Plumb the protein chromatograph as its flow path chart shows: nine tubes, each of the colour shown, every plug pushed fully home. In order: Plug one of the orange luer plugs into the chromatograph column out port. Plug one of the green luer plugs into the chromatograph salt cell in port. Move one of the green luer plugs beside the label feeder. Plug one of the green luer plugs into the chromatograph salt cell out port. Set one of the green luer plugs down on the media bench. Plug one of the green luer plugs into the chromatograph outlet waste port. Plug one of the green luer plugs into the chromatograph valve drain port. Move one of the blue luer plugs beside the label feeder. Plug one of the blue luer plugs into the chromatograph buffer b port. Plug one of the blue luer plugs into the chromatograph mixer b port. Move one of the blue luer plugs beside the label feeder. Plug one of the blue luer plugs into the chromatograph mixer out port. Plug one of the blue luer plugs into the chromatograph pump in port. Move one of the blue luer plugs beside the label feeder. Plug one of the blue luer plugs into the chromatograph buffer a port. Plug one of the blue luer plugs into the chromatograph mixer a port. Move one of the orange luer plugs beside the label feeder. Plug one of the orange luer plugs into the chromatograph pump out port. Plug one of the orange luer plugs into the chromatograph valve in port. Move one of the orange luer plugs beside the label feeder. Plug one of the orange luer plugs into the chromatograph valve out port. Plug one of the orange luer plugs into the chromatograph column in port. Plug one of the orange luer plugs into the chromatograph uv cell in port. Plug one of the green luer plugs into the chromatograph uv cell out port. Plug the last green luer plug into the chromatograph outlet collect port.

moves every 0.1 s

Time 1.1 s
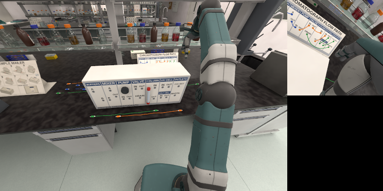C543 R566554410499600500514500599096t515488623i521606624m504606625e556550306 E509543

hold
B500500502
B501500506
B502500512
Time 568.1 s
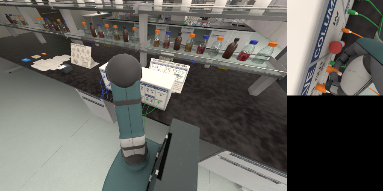C545 R472640414456548576548584474001t517535606i518557608m507545563e488536312 E434546

R501500503
hold
Rt501509495i502491495
R501500501t501511494i502489494
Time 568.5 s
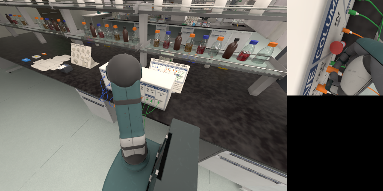C545 R472640415456548576548584474001t517535606i518557608m507545563e488536312 E434546

Rt502513493i503487492
Rt502514492i503486491
Rt503517490i504484489
R500499503
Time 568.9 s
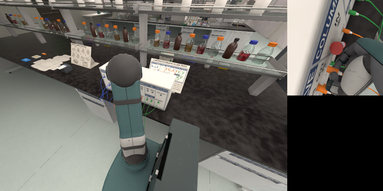C545 R473640415456548576548584474000t517536606i518557608m507545563e488536312 E434546

R501499504i504483489
R502499505t503517490
R502499506500500499500
R502499507
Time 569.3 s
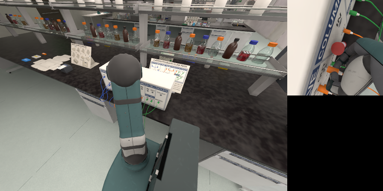C545 R473640416456549576548584474000t516536605i518558608m507545563e488536313 E434546

R502499508
R502499508500500500500
R502499509
hold
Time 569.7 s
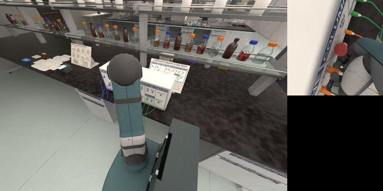C545 R474640417457549576548583473000t516536605i518557608m507545563e488537314 E434546

R501499506
hold
hold
R500499504
R500499502t503513493i503486492
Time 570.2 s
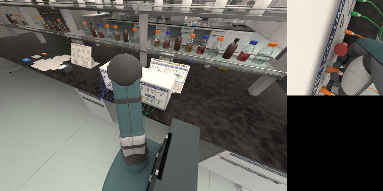C545 R474640417457549576548584473000t516536605i518557608m507545563e489537314 E434546

R500499501500498499500t501505498i501495498
Rt500499500i500501500
R500499502t500497500i500503500
Rt500495500i500505500
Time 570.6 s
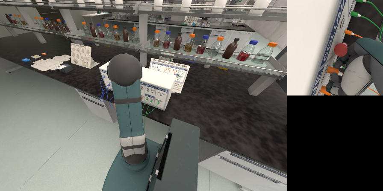C545 R474640417457549575548583473003t516534606i518559608m507545563e488537314 E434546

R499499502t501493500i499508500m500499505
Rt501495501i499509500m500499506
Ri499508500m500500506
Rt501500500i499506499m500500506
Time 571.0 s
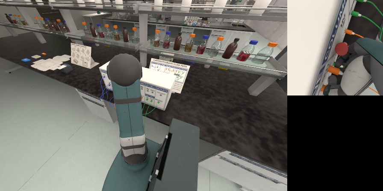C545 R473639417457549575548583473012t516528607i517566607m507544569e488537314 E434546

Rm500500506
R501501500i500503500
R501499497
R502497492i500502501
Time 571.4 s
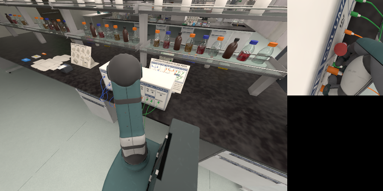C545 R473639417457550575548583473012t517528606i517568607m507544574e488537313 E434546

R503493483i500501501
R503490474501498499500i500499501
R496488471503490496500i500497500
R489488472504481492500i500497500
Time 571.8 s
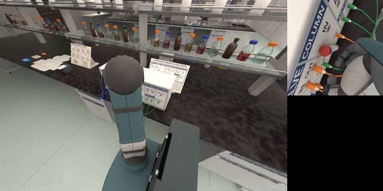C545 R473635406451549572554582481012t517528606i517568608m507544574e489533303 E434546

R483489476505476489500
R480490479506474488500
R479491481506474488500i500499500
R480492482507474488500t500497501i500502500
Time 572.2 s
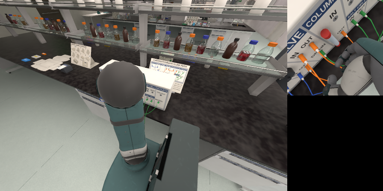C545 R465631396436553555569571512011t517528606i517566608m507544574e490532292 E434546

R480495483507474488500
R480497484507474487500t500497500
R480501486507474487500
R481504488508475487500
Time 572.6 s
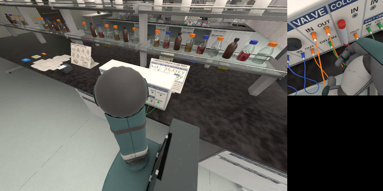C545 R457631389429561535570554546015t517525606i517568608m507544574e491531286 E434546

R481509489508475487500
R481513490508475487500
R482518493508476486500
R483522495509476486500
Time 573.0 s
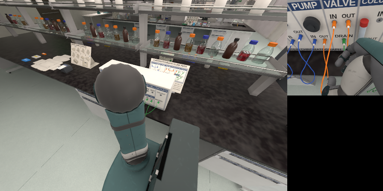C545 R451636385432571520559536572015t517525606i517568608m507544574e490531289 E434546

R484526495510476486500
R484528496510476486500
R484529497510477486500
R484530497510477485500
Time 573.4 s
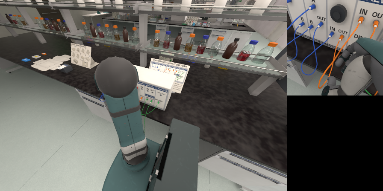C545 R444650383446584508531511594015t517525606i517568608m507544574e486533300 E434546

R485530497511477485500
R486530496512477485500
R487531496512478485500
R489532495512478485500
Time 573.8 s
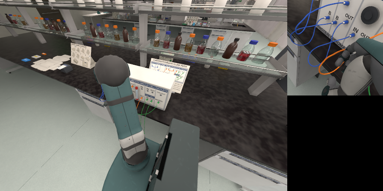C545 R439664381464593508498491600016t517525606i517568608m507544574e478538314 E434546

R492534495512479484500
R495535494513480484500
R499536494514480484500
R503538493514481483500
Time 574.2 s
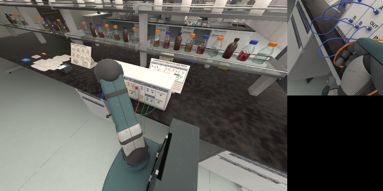C545 R439679379483597519465476590016t517525606i517568608m507544574e470547328 E434546

R507540493514482482500
R510541493514482482500
R512542493515483481500
R513543493515484481500
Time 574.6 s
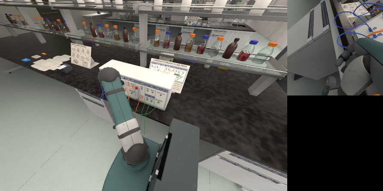C545 R444696377502593538436472572016t517525606i517568608m507544574e462564344 E434546

R514543492515484481500
R514543492516484480500
R514544492516485480500
R515544493515486480500
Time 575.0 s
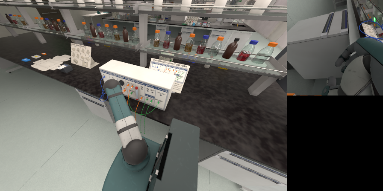C545 R451715375517578560415480549016t517525606i517568608m507544574e456589356 E434546

R515545493515487479500
R515546494515488479500
R516546499513491483500
R515544504509496488500
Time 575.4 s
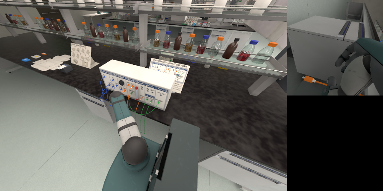C545 R458733374525558577406497533016t517525606i517568608m507544574e456617361 E434546

R512535506504499493500
R508524506501501497500
R504512504
hold
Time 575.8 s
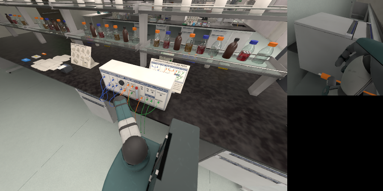C545 R460742377528555579406500534016t517525606i517568608m507544574e460629362 E434546

R500500500
R500500500500500500500
hold
R500500502
R499503508501501500500
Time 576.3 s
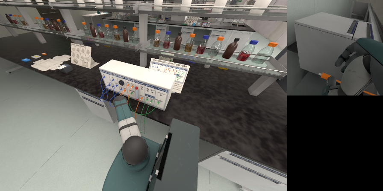C545 R460742377528555579406500534016t517525606i517568608m507544574e460629362 E434546

R498507516
R499509521501502500500
R500509523501502500500
R502506522501503500500
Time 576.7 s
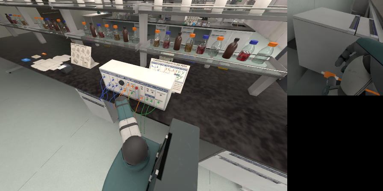C545 R460746386530553579407499536016t517525606i517568608m507544574e462630362 E434546

R504503519501503500500t500502500
R504501515t500503499i500496498m500500499
R504500510500502500500t500503500i500497500m499500500
R502499505t500504499i501496499m500500499
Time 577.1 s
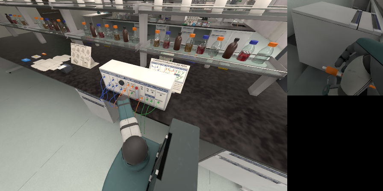C545 R462747392533553578408499539012t517528606i517566607m506544574e465630363 E434546

Rt500501501i500500501m500500501
R500500500t500502499i500497499m500500499
Rt500502501i500496501m500500501
Rt500503500
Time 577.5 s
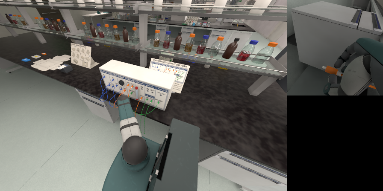C545 R462746392533553578408499539007t517530606i518562608m506544574e465630363 E434546

Rt500503501i500496501
Rt501503500i501495500
Rt500503500i501495500
Rt500503500i501494500
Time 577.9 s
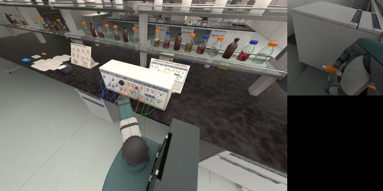C545 R462746392533553578408499539002t518533607i519558609m506544574e465630363 E434546

Rt500503498i500495497m500500499
Rt501511494i502488493m500500497
Rt503518490i504483488
Rt503518490i504483489m500500497
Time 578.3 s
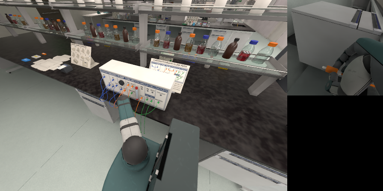C545 R462746392533553578408499539000t517535606i519556608m506544572e465630363 E434546

Rm500500497
Rt502518490m500500497
Ri504483489m500500497
Rm500500497
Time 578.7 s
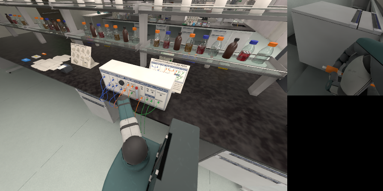C545 R462746392533553578408499539000t517535606i519556608m507544568e465630363 E434546

hold
Rm500500497
hold
Rm500500497
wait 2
R497489494497502505500
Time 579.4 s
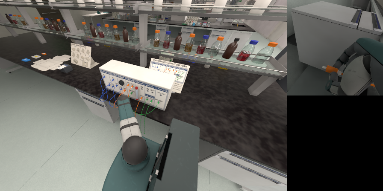C545 R462746392533553578408499539000t517535606i519556608m507544563e465630363 E434546

R494476488494504510500m500501499
R491464484492506515500
R489457483490507518500
R489452488488510520500
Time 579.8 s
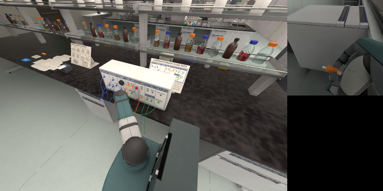C545 R459736386528565570412488546000t517535606i519556608m507545562e462614363 E434546

R489449495487512521500
R490448500486513521500
R490449503486514521500
R490449504486515521500
